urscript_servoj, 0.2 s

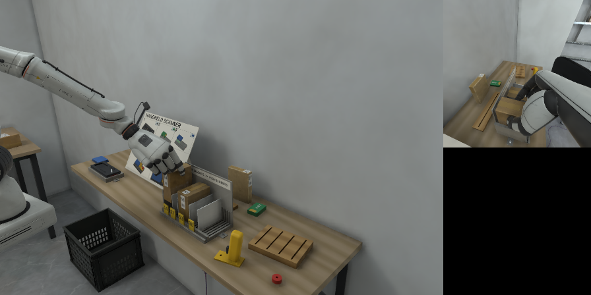R joints 43 3 125 -74 26 125, 464 -448 173, 50 -15 -86, -28 -96 0, 26, tips 21 33 177, 22 96 178, 10 64 89, -15 61 79, -31 60 72. Torso joints 524. Base. Camera -334 -1161 643, 79 51 -35, 53 -85 -3
servoj([0.7515, 0.0486, 2.1798, -1.2897, 0.4523, 2.1759])
rq_move(207)
set_thumb([0.021, 0.033, 0.177])
set_index([0.022, 0.096, 0.178])
set_middle([0.010, 0.064, 0.089])
set_ring([-0.015, 0.061, 0.079])
set_little([-0.031, 0.060, 0.072])
set_torso([0.524])
set_base([0.000, 0.000, 0.0000])

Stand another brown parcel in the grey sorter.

servoj([0.7573, 0.0833, 2.2100, -1.4674, 0.4100, 2.3968])
rq_move(235)
set_thumb([0.023, 0.047, 0.174])
set_index([0.024, 0.082, 0.175])
set_middle([0.010, 0.063, 0.089])
set_ring([-0.015, 0.062, 0.079])
set_little([-0.030, 0.059, 0.073])
